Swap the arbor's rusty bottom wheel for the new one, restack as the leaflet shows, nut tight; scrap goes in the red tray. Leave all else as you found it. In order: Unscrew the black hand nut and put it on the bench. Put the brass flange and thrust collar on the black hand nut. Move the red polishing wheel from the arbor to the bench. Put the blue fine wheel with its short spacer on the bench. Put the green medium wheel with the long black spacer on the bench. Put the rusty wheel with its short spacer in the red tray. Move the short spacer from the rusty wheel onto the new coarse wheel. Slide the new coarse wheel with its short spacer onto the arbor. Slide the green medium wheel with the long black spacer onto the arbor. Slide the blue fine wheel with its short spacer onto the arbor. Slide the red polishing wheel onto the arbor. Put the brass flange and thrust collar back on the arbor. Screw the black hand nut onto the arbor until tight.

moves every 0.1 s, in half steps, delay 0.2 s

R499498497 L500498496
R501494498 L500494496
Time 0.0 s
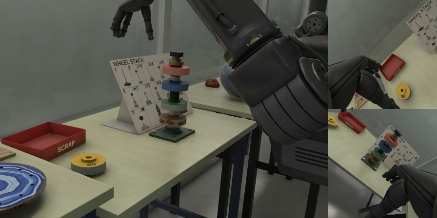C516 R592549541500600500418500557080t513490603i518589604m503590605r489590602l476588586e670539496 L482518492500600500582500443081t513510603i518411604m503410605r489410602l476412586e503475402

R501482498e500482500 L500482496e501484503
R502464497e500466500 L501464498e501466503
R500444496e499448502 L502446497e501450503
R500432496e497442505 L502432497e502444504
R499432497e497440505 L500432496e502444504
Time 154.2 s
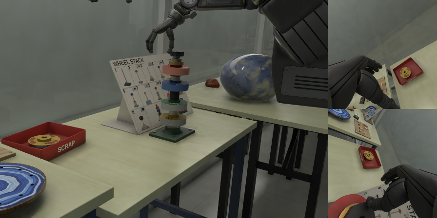C516 R499536579500600500404500474047t523517603i517577605m504577605r490576602l477578591e595489579 L464496504500600500595500470081t513510603i518411604m503410605r489410602l476412586e511452424

R554506462500484500500t495470501
R535502444500484500500t502475499
R507498437500484500500t507488499
R476498445500484500500t511496500
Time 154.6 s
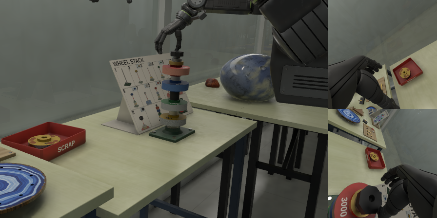C516 R508537579500600500407500464060t498504602i517577605m504577605r490576602l477578591e603495580 L465495505500600500595500470081t513510603i518411604m503410605r489410602l476412586e511452424

R460500458498484499500t511503502
R457500466498486499500t510511503
R470500469500484500500t503513502e464482498
R508500474499484502500t497509501
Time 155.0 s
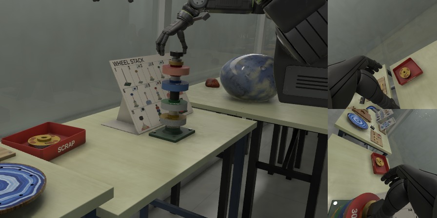C516 R507537570500600500410500456076t513488601i517577605m504577605r490576602l477578591e600492580 L465495504500600500595500470081t513510603i518411604m503410605r489410602l476412586e511452424

R550498485499484502500t496505500
R573496514499484502500t497502501
R571496541500484500500t498501501
R541498565500484500500
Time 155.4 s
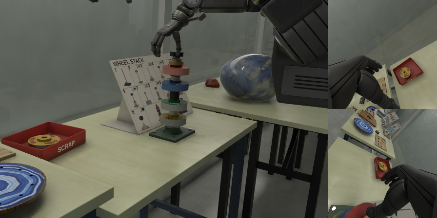C516 R505537566500600500415500448063t515501603i517577605m504577605r490576602l477578591e598492580 L464496504500600500595500470081t513510603i518411604m503410605r489410602l476412586e511452424

R510500575501484498500
R495500557
R494498531
hold
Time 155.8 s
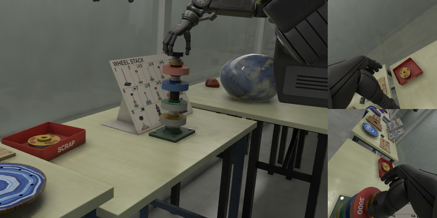C516 R514537575500600499420499441062t513502604i517577605m504577605r490576602l477578591e604496580 L465495504500600500595500470081t513510603i518411604m503410605r489410602l476412586e511452424

hold
hold
hold
R499498497500506500500t499507500i500493500m500494500r500494500l500492501
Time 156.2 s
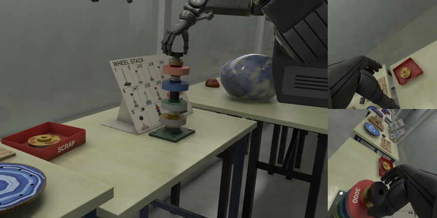C516 R513537579500600500421500439062t513502604i517577605m504577605r490576602l477578591e602495580 L465495504500600500595500470081t513510603i518411604m503410605r489410602l476412586e511452424

R499498497500512500500t499513500i500488500m500489500r500489500l500486501
Rt500513500i500487500m500488500r500488500
Rt500503500i500498500m500499500r500495500l500497500
Rt501512499i500495500m500499500r500497500l501500500
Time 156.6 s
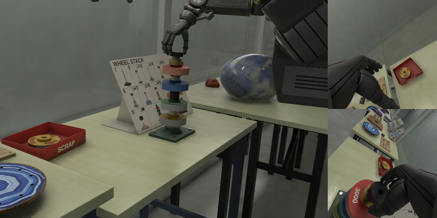C516 R513537579501600500420500441050t512508604i517570605m504571605r490571602l477569592e602495580 L465495504500600500595500470081t513510603i518411604m503410605r489410602l476412586e511452424

Rt502524495i500488498m500496498
Rt503531492i500483497m500492498
R500498496500506500500t503529492l499500500
R500498496500534500500t503531491i499480496m500490498r500497500l499497500
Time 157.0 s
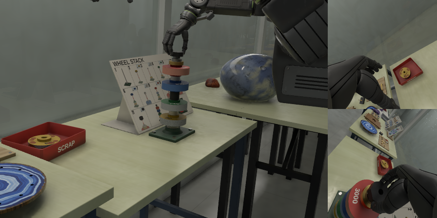C516 R513537579500600500418500443042t512513604i518567605m504568605r490564602l477566592e603495580 L465495504500600500595500470081t513510603i518411604m503410605r489410602l476412586e511452424

R502498497500568500500
R502498497502604501500
R501498498502624501500t505531491i499481496
R501498498501626503500
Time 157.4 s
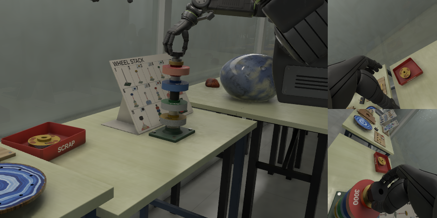C516 R513537579501600500410501456040t511514604i518566605m504568605r490562602l477563592e605497580 L465495504500600500595500470081t513510603i518411604m503410605r489410602l476412586e511452424

R500498500501616503500t510530491m499488498
R498496499501580503500t514528492r500495499
R498496499501546503500t517525493i497484497m500491498r500495499
Rt519523494i496485497m500493498
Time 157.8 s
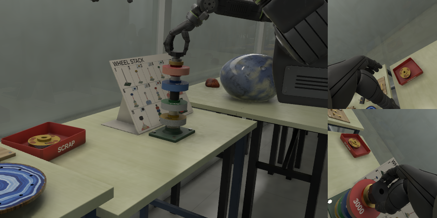C516 R513537579501600499402501521038t504516603i520566605m504567605r490562602l477563592e610502580 L465495504500600500595500470081t513510603i518411604m503410605r489410602l476412586e511452424

R501496498502508501500t521521496i496487498m500494499r500501500
Rt520519497i495488498m499495500r500503501
Rt519517497i495489498m499496500
Rt518516497r500501500
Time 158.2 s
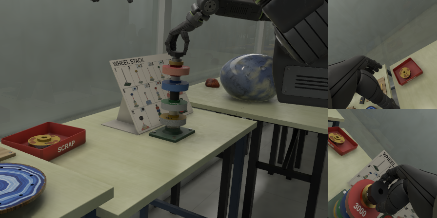C516 R513537579500600499408500539037t503515603i521566605m504566605r490558601l477563592e609501580 L465495504500600500595500470081t513510603i518411604m503410605r489410602l476412586e511452424

Rt509508500i498494500m500498500r500499500
Rt500501500i501500500m501500500
Rt500499500i501501500m501501500r500501500l500501500
R502496497t501499500i501501500m500502500r500502500l500502500
R502488497t501499500i500502500m500503500r500503500l500503500
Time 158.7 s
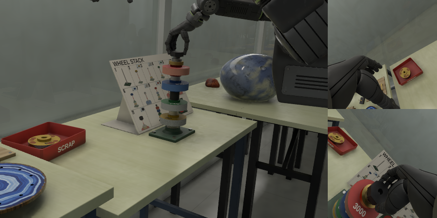C516 R513537579500600500408500539040t503514603i520567606m503566606r490559602l477563592e609501580 L465495504500600500595500470081t513510603i518411604m503410605r489410602l476412586e511452424

R502472497t501498500i500503500m500503500r500503500l500504500
R501456505500498500500t505490500i499508499m500508499r500511500l500510500
R504444521500492500500t508486501i498512500m500512500r500516500l500514498
R506442545500486500500t507487501i498511500m500512500r500514500l500512497
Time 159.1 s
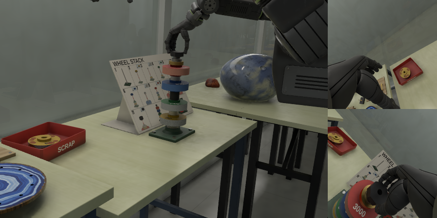C516 R513536579500600500408500540044t502512603i521569606m503569606r490562602l476566592e609500580 L465495504500600500595500470081t513510603i518411604m503410605r489410602l476412586e511452424

R508448574500478500500t505493501i498505500m500506500r500510500
R510458591500472500500t503498500
R510462598500470500500
R509468588502472501500e486484501
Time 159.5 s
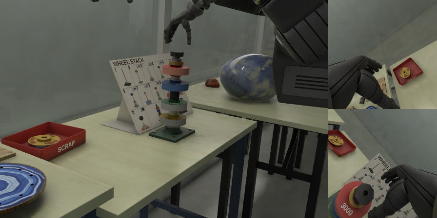C516 R513527586500600500406500534072t510497604i519582606m503581605r490579602l476580590e609499580 L465495504500600500595500470081t513510603i518411604m503410605r489410602l476412586e511452424

R507474569502478501500e480486502
R504482544502486501500e486490501
R503490523
hold
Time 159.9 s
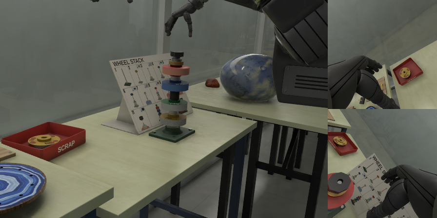C516 R514522601500600499402500518071t512497604i518581606m503581605r490581602l476581589e607496580 L465495504500600500595500470081t513510603i518411604m503410605r489410602l476412586e511452424

hold
hold
hold
hold
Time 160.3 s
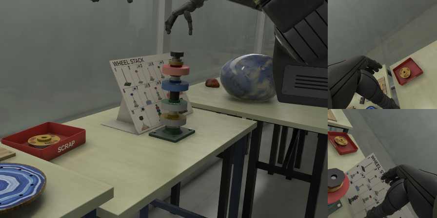C516 R515521604500600500401500515071t512497604i518581606m503581605r490581602l476581589e606496580 L465495504500600500595500470081t513510603i518411604m503410605r489410602l476412586e511452424

hold
hold
hold
hold
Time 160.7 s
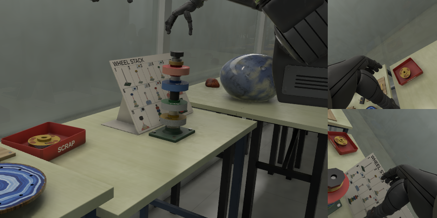C516 R515521604500600500401500515071t512497604i518581606m503581605r490581602l476581589e606496580 L465495504500600500595500470081t513510603i518411604m503410605r489410602l476412586e511452424

hold
hold
hold
hold
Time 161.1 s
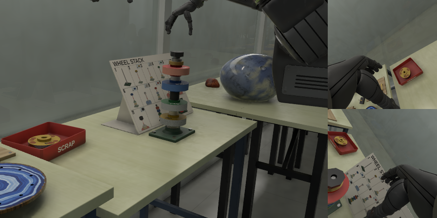C516 R515521604500600500401500515071t512497604i518581606m503581605r490581602l476581589e606496580 L465495504500600500595500470081t513510603i518411604m503410605r489410602l476412586e511452424

done
